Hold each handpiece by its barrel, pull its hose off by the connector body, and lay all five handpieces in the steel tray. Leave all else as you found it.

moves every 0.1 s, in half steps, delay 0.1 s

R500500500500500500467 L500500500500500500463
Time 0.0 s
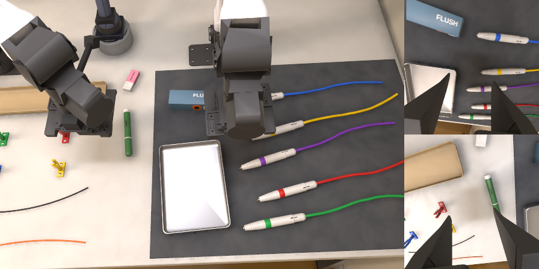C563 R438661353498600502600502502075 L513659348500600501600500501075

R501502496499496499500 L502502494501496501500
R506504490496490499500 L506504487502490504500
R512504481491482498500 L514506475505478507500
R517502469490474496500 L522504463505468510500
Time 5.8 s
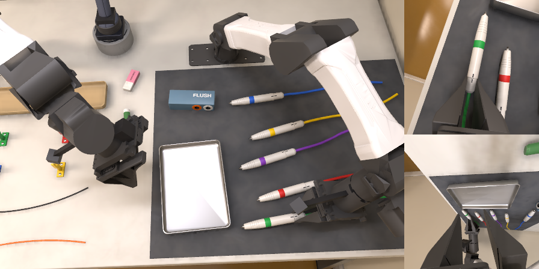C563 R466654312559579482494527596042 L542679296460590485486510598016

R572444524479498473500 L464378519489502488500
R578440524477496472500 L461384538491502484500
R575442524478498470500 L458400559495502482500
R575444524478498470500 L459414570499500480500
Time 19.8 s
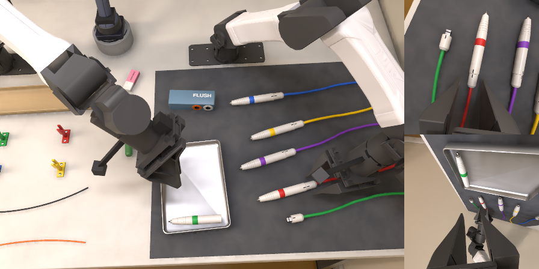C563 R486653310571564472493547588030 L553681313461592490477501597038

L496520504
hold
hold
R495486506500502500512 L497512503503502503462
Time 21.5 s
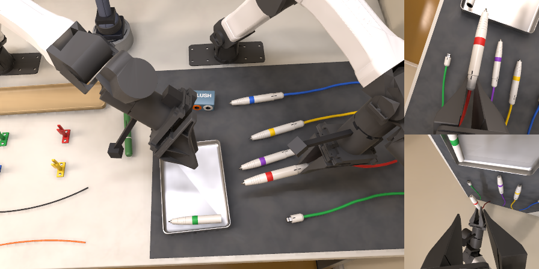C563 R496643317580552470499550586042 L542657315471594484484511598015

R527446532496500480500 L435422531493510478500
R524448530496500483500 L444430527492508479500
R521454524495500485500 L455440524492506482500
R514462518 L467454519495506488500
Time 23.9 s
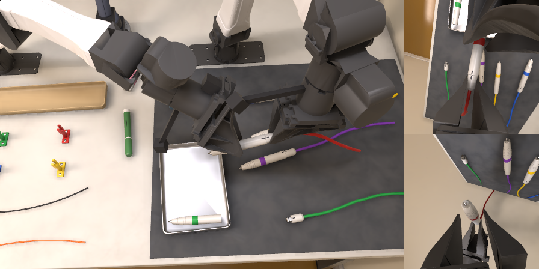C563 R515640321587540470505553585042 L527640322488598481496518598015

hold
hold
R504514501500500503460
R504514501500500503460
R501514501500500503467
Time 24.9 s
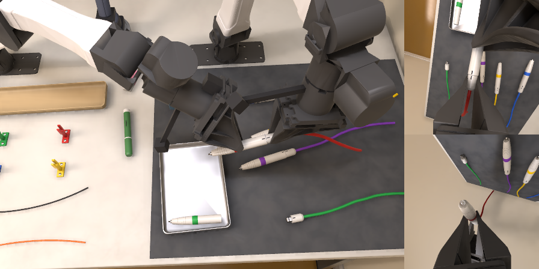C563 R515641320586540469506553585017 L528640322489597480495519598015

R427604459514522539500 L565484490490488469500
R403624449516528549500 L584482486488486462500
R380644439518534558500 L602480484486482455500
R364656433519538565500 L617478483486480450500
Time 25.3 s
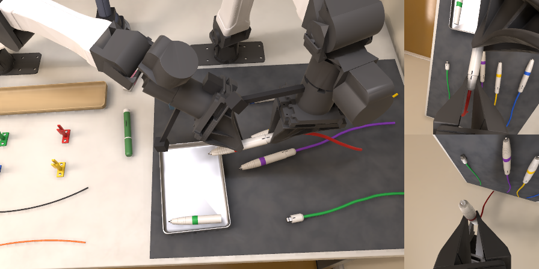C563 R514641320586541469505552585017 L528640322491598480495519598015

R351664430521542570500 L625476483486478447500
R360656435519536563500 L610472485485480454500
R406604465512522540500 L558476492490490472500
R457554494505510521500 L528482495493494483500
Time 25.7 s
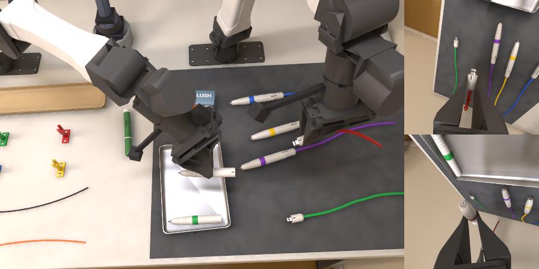C563 R497658311566565461507546588017 L544639320513596476490525596015

R488528505502504510500 L517486499
R499520510 L510488498495498493500
R501516508502500504500 L507488498
hold
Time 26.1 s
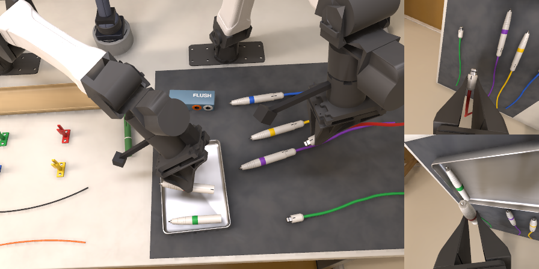C563 R491664309558571459507545589017 L547638319519595475490527596015

hold
hold
hold
hold
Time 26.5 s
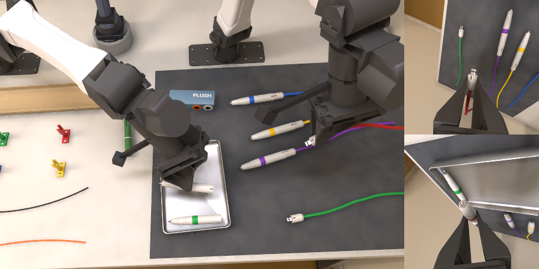C563 R491665310557572460507544589017 L547638319519595475490527596015

R507510498501496499500 L517504496499498504500
R510516495505492497500 L534522492501496511500
R514522494508486494500 L554548484507494522500
R512522489511482491500 L563570481512494532500
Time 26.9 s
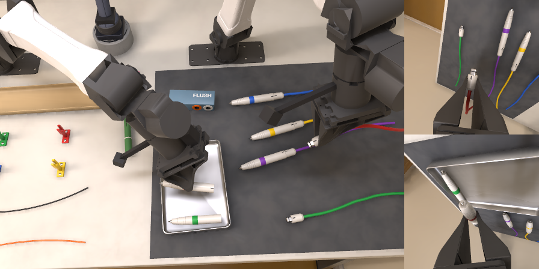C563 R491666310558572463505543590017 L550639319516596476487526596015

R509526484512482489500 L555580480512494538500
R509530481512482489500 L535580485514496539500
R508538485511484491500 L511576491512498538500
R506542490509486492500 L491578495511500539500
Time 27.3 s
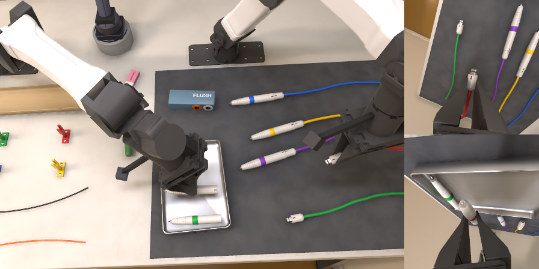C563 R493672309566572477496534594017 L559653315495599484479515597015

R504542493 L474588496511502539500
R504540496 L467596495508502536500
R500534497500498500500 L472596499505502531500
R497524497 L472590502503502524500
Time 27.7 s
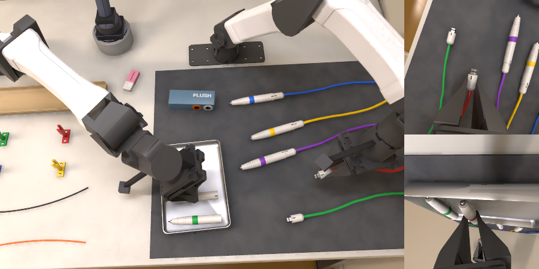C563 R493679308569570484491531595017 L556669314471595490477503597015

L483572501502500515500
L490550502502500510500
L494530500500500506500
hold
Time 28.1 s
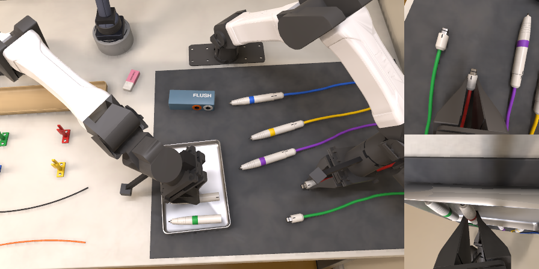C563 R494679307570569483492532594017 L553682314462592491477500597015

hold
R493522505504498504513 L496512502500500503523
hold
L496512502
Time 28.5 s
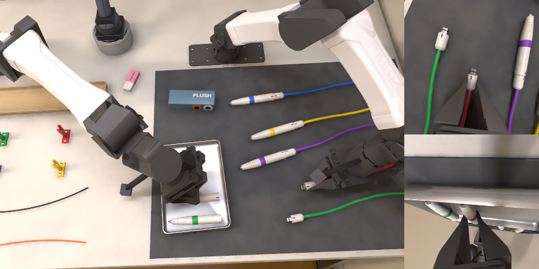C563 R494678306570569482492533594027 L553683314461592490477501597019

hold
R495522509 L502510491
R493506507504500504500 L504488490
R490484505501500501500 L504462493496500496500
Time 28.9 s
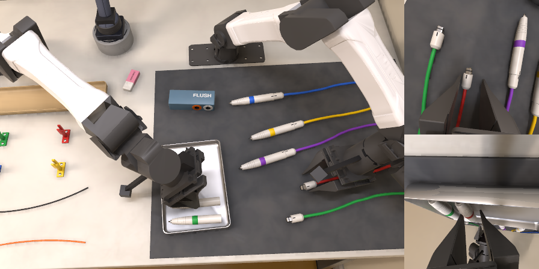C563 R494678307571569483492532594030 L552682315459591492477498597038

R489452506 L498438509494500495500
R484418512500498500500 L486426531
R479388524 L477440550493498496500
R477374535495500493500 L474470562
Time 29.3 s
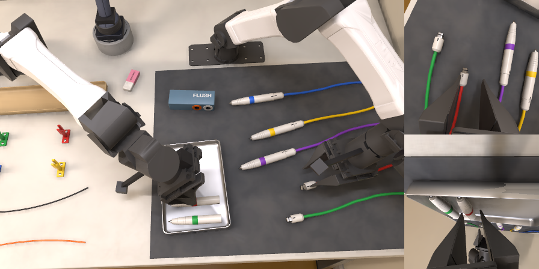C563 R491675308569571484491530595030 L551674317460591491476500597038

R477382541495502493500 L475496564499498499500
R480410547 L476506557499498499500
R487444542 L481504542
R488474535 L488500529
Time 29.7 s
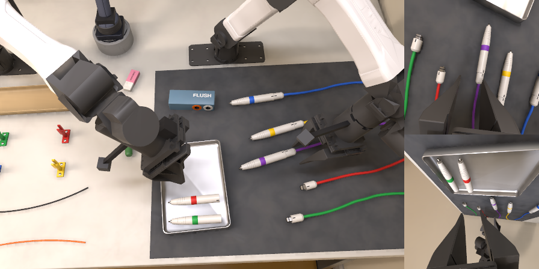C563 R487655314571568482492533594030 L546672329461591489475501597038

R491488519
L499496507
hold
R496488504
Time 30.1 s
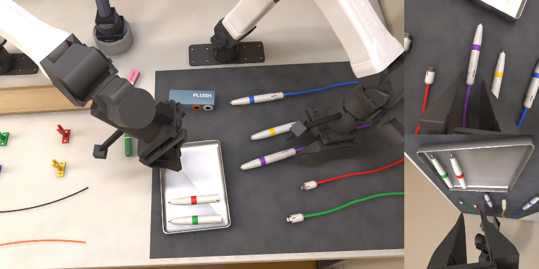C563 R486653318570569483492532595030 L544672332461591489474501597038

hold
hold
L501508501501500499500
R497486503 L500522503
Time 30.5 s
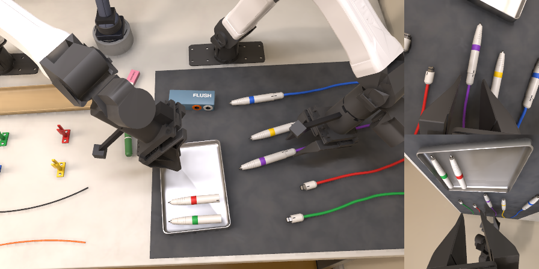C563 R486653318570569483492531595030 L544672332461591489474501597038

L499538501503500500500
L495550503
L496550504506498502500
L495544506
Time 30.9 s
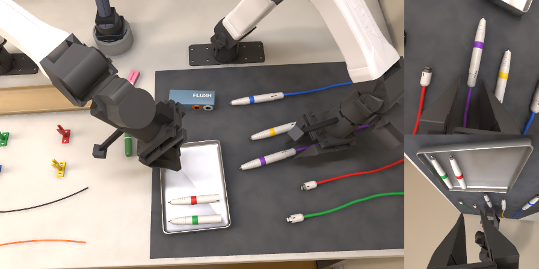C563 R486653318570569483491531595030 L544679332461592489474501597038

L497532503
L497524503
hold
hold
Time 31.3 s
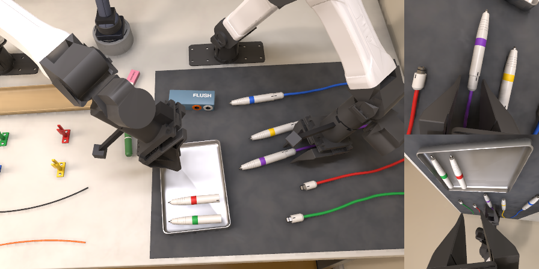C563 R486653318570569483491531595030 L544683332461591489474500597038

R497486503499502499512 L497512503503500500462
hold
hold
R499486501499500499500
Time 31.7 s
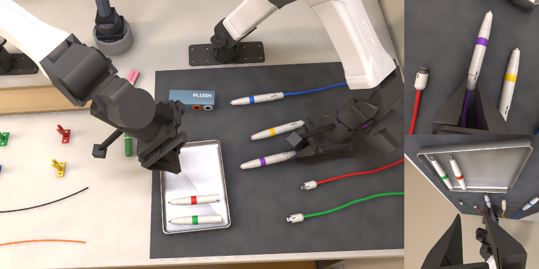C563 R486653318570570483492531595042 L544683331461592488474501596015

R500484503 L493506507
R507476507496500496500 L493486505504500501500
R515466508492500491500 L490462502503500500500
R528450514491500484500 L487438497500502497500
R537440522489502479500 L488424489495502493500
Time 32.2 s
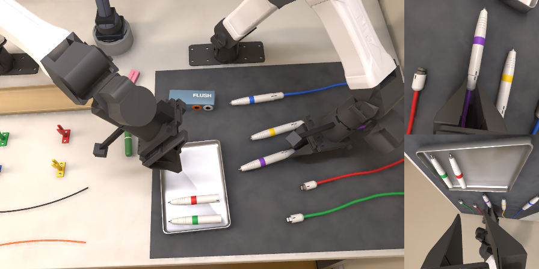C563 R487652319571568482492533594042 L543681332460591490474499596015

R541436526486502477500 L489420488495502490500
R540438525486502477500 L487420491495504490500
R538438523487502478500 L471406488492508485500
R537438522487502478500 L455392481487512478500
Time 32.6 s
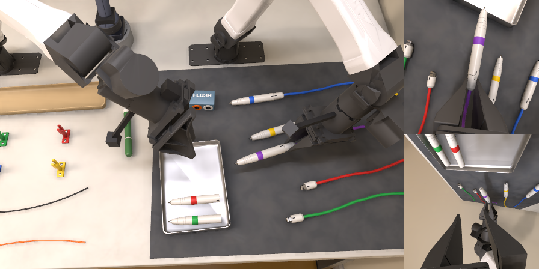C563 R495643323579557477497540592042 L540668331463592489476502597015

R532444521489502479500 L448388478484516473500
R524452518489502482500 L451394480483518471500
R516460515492500488500 L459408485486516474500
R510468509495500490500 L465424491487514478500
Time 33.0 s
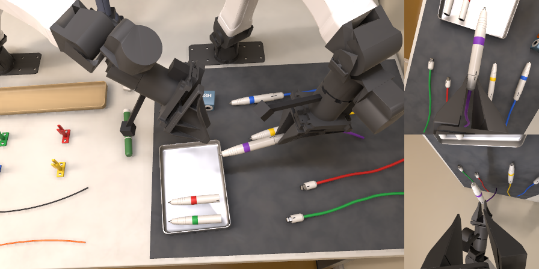C563 R501636326585546473503546589042 L532650327478596484487513598015

L474444493489510485500
R503474503 L481458497492506491500
L489472498494504495500
hold
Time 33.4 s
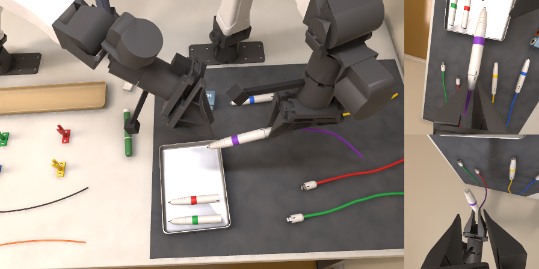C563 R502634327586544473504547588042 L527640325487597481497519598015

hold
hold
hold
hold
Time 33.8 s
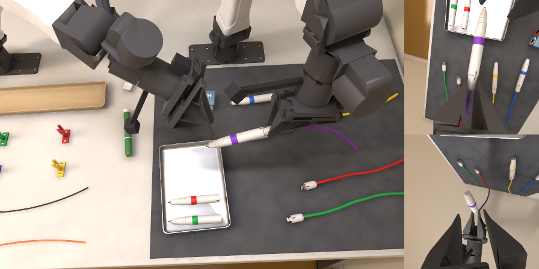C563 R502634327586544473504547588042 L526639325487597480498519598015

hold
R511490502497500497500
R524502497497500500500
R543516490499498501500
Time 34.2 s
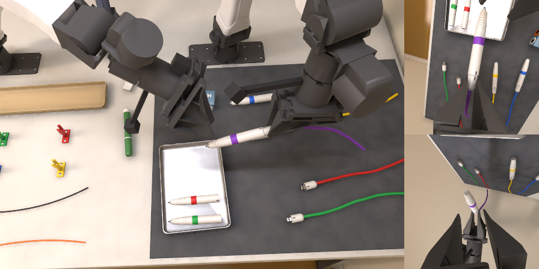C563 R503635327586544473504547588042 L526639325487597480498519598015

R554534484499498504500
R549544487
R536544492
R522534496
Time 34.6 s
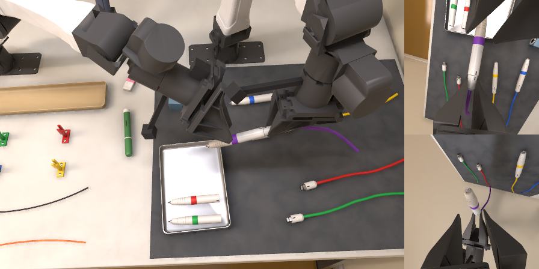C563 R511636325586543473503549587042 L526639325487597480498519598015

R515526498
R507520498
hold
hold
